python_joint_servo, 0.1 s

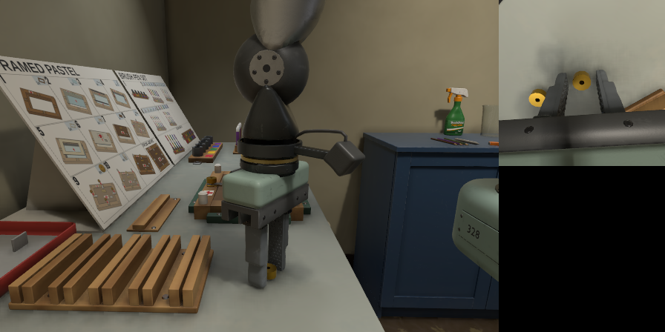R joints 1 29 -3 137 6 14 25, 378 -17 14, 0 0 -100, 55 83 0, 33. Torso joints 514. Base. Camera 392 326 219, 2 -97 -23, -100 -2 0
arm.servo_j([0.012, 0.507, -0.044, 2.398, 0.104, 0.239, 0.436])
arm.gripper.move(0.033)
torso.move(0.514)
base.move(0.000, 0.000, 0.000)

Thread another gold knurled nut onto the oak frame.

arm.servo_j([0.011, 0.507, -0.046, 2.398, 0.107, 0.239, 0.442])
arm.gripper.move(0.000)
